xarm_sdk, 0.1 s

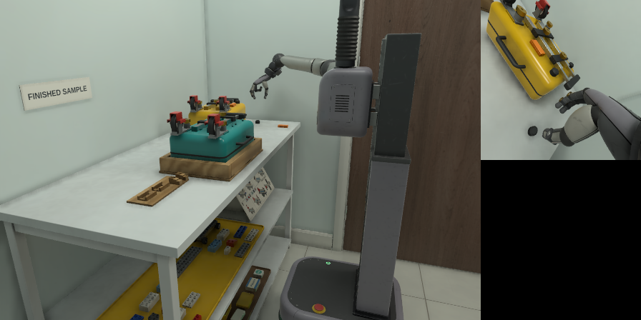R 491 -513 905, -1 1 -100, 97 25 -1, 40, tips 12 13 105, 19 66 106, 5 66 106, -8 34 56. Base. Camera -31 1214 1153, 33 -89 -31, -94 -34 -1
arm.set_servo_cartesian([490.9, -513.2, 904.6, -179.7, -0.6, 104.6])
arm.set_gripper_position(423)
arm.move_thumb(12.4, 13.0, 104.7)
arm.move_index(19.5, 65.6, 105.7)
arm.move_middle(4.8, 65.8, 105.7)
arm.move_ring(-8.3, 33.5, 55.6)
base.move(0.0, 0.0, 0.0)

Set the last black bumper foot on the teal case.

arm.set_servo_cartesian([511.9, -530.4, 843.6, -179.9, -0.1, 94.1])
arm.set_gripper_position(424)
arm.move_thumb(12.4, 13.1, 104.7)
arm.move_index(19.4, 65.6, 105.7)
arm.move_middle(4.8, 66.0, 105.8)
arm.move_ring(-8.3, 33.5, 55.7)
base.move(0.0, 0.1, 0.0)
